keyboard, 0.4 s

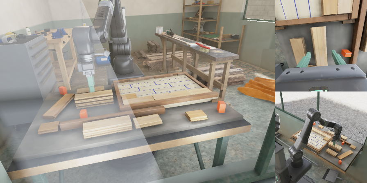R -227 321 747, 0 100 0, 22 0 -98, 72. Base. Camera 1226, -2 43 90, 100 5 0

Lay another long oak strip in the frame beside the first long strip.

> f10 w3
